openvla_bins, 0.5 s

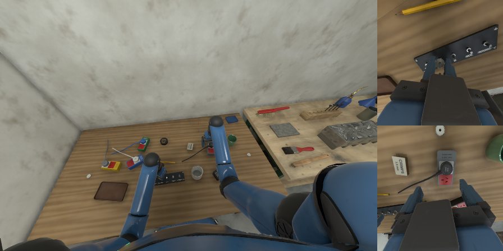R 146 123 848, -1 63 78, 99 -11 10, 94. L -174 313 770, 1 65 76, 91 31 -28, 25. Base. Camera 831, 0 -66 -75

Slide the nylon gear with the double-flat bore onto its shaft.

128 128 128 128 128 128 255 129 128 128 128 155 159 0 128 128 128
